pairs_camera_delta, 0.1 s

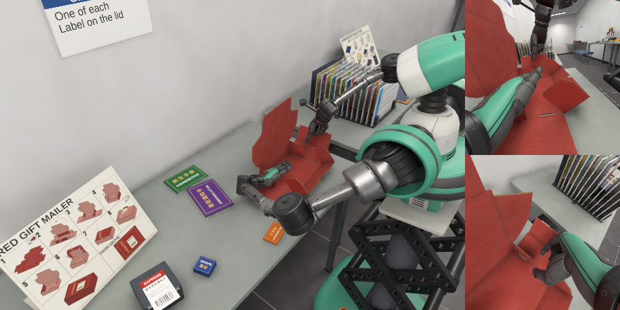R 343 -74 1453, -31 81 50, 38 -38 85, 20, tips 16 22 124, 15 71 125, 7 43 69, -10 41 61, -22 40 55. L 220 127 1326, 69 54 49, -34 83 -43, 28, tips 56 -104 74, 26 -141 101, 5 -153 102, -18 -145 97, -40 -123 85. Base. Camera 930, -6 -81 -59

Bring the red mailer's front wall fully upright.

R: position x=+35 y=+9 z=-30 rotation rx=-3.4 ry=+3.4 rz=-6.0 grip=+4 thumb thumb_x=-1 thumb_y=-2 thumb_z=+0 index index_x=+0 index_y=+3 index_z=+0 middle middle_x=-1 middle_y=+0 middle_z=+5 ring ring_x=+0 ring_y=-1 ring_z=+5 little little_x=+1 little_y=+0 little_z=+2 | L: position x=+2 y=+12 z=+5 rotation rx=-3.5 ry=+2.1 rz=-2.6 grip=-1 thumb thumb_x=+0 thumb_y=+0 thumb_z=+0 index index_x=+1 index_y=-3 index_z=-4 middle middle_x=+0 middle_y=+0 middle_z=+0 ring ring_x=+0 ring_y=+0 ring_z=+0 little little_x=-4 little_y=+3 little_z=+3 | base forward=+0 left=+0 turn_left=+0.0
